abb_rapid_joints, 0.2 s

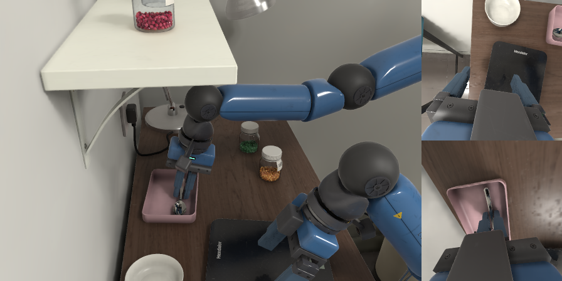R joints -17 64 32 -3 -84 105, 765 -22 20, 23 1 -97, -97 -3 -23, 12. L joints 1 22 118 0 -111 -1, 593 223 69, 50 1 -87, 0 -100 -1, 94. Torso joints 558. Camera 676 638 557, 3 -85 -52, -100 -4 0
T_ROB_R: MoveAbsJ [-16.8,64.3,32.4,-3.4,-84.0,105.3], vmax, fine, tool0;
T_ROB_R: g_MoveTo 12.5;
T_ROB_L: MoveAbsJ [0.8,22.3,118.4,0.0,-110.7,-0.7], vmax, fine, tool0;
T_ROB_L: g_MoveTo 94.0;
Set_torso [558.3];

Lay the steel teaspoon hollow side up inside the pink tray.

T_ROB_R: g_MoveTo 20.7;
